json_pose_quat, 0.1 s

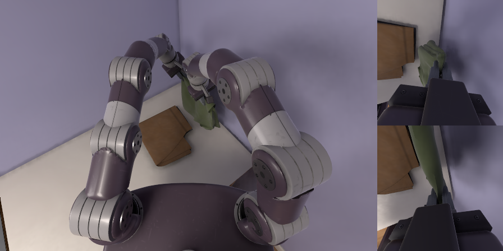R 522 -72 1060, 15 -23 -96, 52 -81 27, 15. L 668 24 1058, 23 -36 -91, 49 -76 42, 11. Base. Head 0 58. Camera 18 -2 1664, 53 0 -85, 0 -100 0
{"right": {"position": [0.522, -0.072, 1.060], "rotation": [0.133, 0.951, 0.278, 0.038], "gripper": 0.015}, "left": {"position": [0.668, 0.024, 1.058], "rotation": [0.209, 0.937, 0.273, 0.059], "gripper": 0.011}, "base": [0.000, 0.000, 0.000], "head": [0.002, 1.011]}

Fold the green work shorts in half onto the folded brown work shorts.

{"right": {"position": [0.521, -0.071, 1.061], "rotation": [0.135, 0.950, 0.277, 0.039], "gripper": 0.009}, "left": {"position": [0.667, 0.025, 1.060], "rotation": [0.210, 0.937, 0.272, 0.061], "gripper": 0.006}, "base": [0.018, -0.009, 0.000]}
